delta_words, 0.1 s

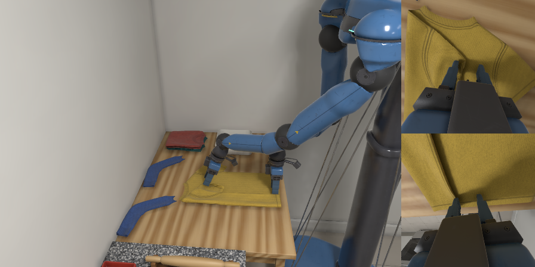R 292 914 1124, -1 99 -11, 12 11 99, 40. L -10 911 1200, -37 93 1, 11 3 99, 44. Base. Camera 937, -2 48 88, 100 5 0

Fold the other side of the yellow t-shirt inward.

R away 3 tipaway 0 L right 3 up 1 away 20 tipleft 1 B500500500
